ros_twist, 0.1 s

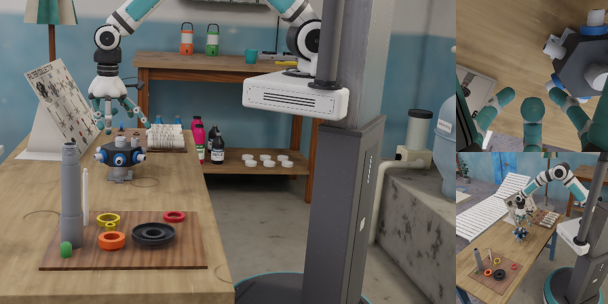R 512 363 115, 0 0 -100, -10 100 0, 98, tips 0 -119 127, 110 -36 130, 18 25 147, 13 -17 93, -29 -10 147. Base. Camera -483 1528 482, 44 -85 -27, -88 -47 6

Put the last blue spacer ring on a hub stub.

twist: {linear: {x: 0.140, y: -0.223, z: 0.002}, angular: {x: -0.03, y: 0.01, z: -0.23}}
gripper: {position: 0.098}
thumb: {thumb_x: 0.000, thumb_y: 0.000, thumb_z: 0.000}
index: {index_x: 0.000, index_y: 0.000, index_z: 0.000}
middle: {middle_x: 0.000, middle_y: 0.000, middle_z: 0.000}
ring: {ring_x: 0.000, ring_y: 0.000, ring_z: 0.000}
little: {little_x: 0.000, little_y: 0.000, little_z: 0.000}
cmd_vel: {linear: {x: 0.000, y: 0.000}, angular: {z: 0.00}}
